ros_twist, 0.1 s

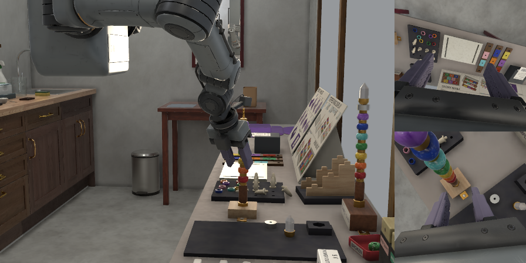R 404 -42 961, 27 47 -84, 87 -49 1, 42. L 295 445 1233, 0 0 -100, 0 100 0, 94. Base. Camera 409 -1334 1242, -9 98 -15, 100 9 0

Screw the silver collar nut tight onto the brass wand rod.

right_twist: {linear: {x: 0.093, y: -0.073, z: -0.143}, angular: {x: -0.67, y: 0.23, z: 0.85}}
right_gripper: {position: 0.042}
left_twist: {linear: {x: 0.000, y: 0.000, z: 0.000}, angular: {x: 0.00, y: 0.00, z: 0.00}}
left_gripper: {position: 0.094}
cmd_vel: {linear: {x: 0.000, y: 0.000}, angular: {z: 0.00}}
